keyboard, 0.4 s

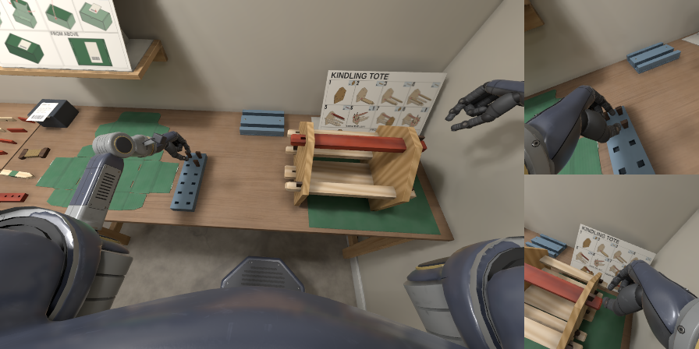R 466 335 341, -34 94 2, 7 0 100, 7, tips 15 31 125, 15 62 125, 6 44 74, -10 40 66, -21 39 59. L -277 569 412, 38 93 -2, -5 0 -100, 8, tips 15 -30 124, 15 -63 126, 7 -43 74, -10 -41 66, -22 -39 60. Base. Head 4 60. Camera 1534, 0 87 50, 100 0 0

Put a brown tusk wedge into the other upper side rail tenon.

R> x1 L> d3 f5
